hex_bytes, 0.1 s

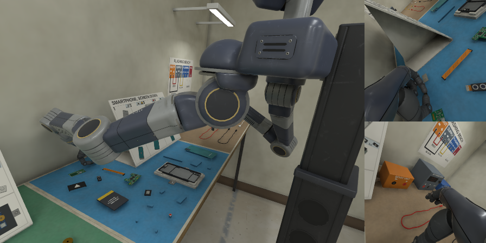R 185 314 1100, -15 94 30, -29 -33 90, 96, tips 15 -12 123, 21 106 124, 4 106 125, -13 107 122, -28 104 102. L -338 424 719, 1 100 0, -53 0 -85, 0, tips 18 -36 106, 19 -54 108, 7 -45 64, -10 -43 57, -22 -41 52. Base. Camera 434, 2 28 96, 100 -8 0

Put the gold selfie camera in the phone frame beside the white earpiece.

8008008008008008000008008008008008008008008008008008008008008008008057FA7F1800800800FFF800800800800800800800800800800800800800800800800800800
